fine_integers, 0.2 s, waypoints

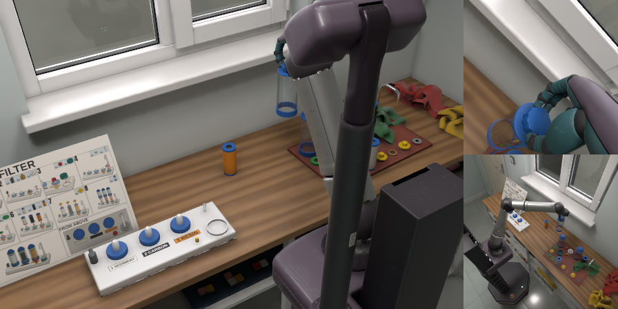R 621 -200 1151, 0 0 -100, 98 18 0, 35, tips 15 21 124, 24 71 125, 6 72 125, -10 43 56, -22 42 51. Base. Camera -507 595 1868, 70 -37 -61, -49 -87 -4
62098,-19960,115093,20064,24151,39,3514,1546,2143,12447,2350,7130,12485,611,7184,12518,-999,4342,5566,-2200,4159,5071,0,0,0

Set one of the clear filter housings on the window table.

63864,-16230,109948,19707,24460,24,2074,1543,3169,12281,2287,6655,12391,608,6670,12337,-1030,4281,5589,-2167,4158,5064,-10,-9,1
